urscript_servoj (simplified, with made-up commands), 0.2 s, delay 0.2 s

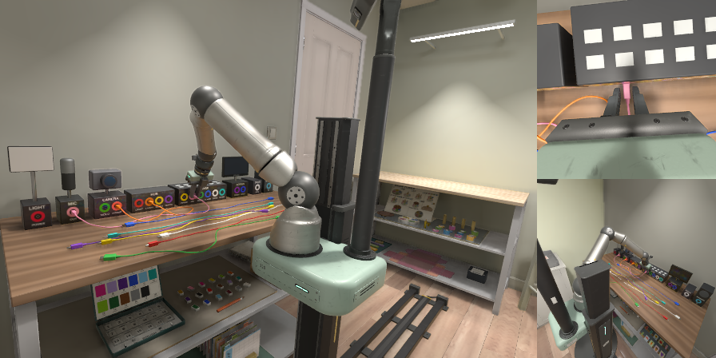R joints 58 48 -52 99 71 38 -56, 1 -629 52, 0 -43 -90, -100 -1 0, 21. Torso joints 466. Base. Camera 655 490 364, -70 -70 -17, -71 70 6
servoj([1.0091, 0.8457, -0.9159, 1.7298, 1.2312, 0.6719, -0.9734])
rq_move(207)
set_torso([0.466])
set_base([0.000, 0.000, 0.0000])

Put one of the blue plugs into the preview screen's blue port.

servoj([0.9871, 0.8155, -0.9473, 1.7476, 1.1907, 0.6935, -0.9419])
set_base([0.000, 0.000, 0.0001])
